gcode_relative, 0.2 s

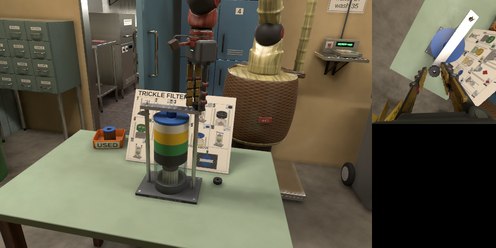R 601 -325 328, -1 0 -100, -87 -48 1, 40. Camera 1337 -331 572, -92 -3 -40, -5 100 4

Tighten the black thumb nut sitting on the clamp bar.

G91 G1 X0.0 Y0.0 Z0.0 A0.0 B0.0 C-0.6 S20.4
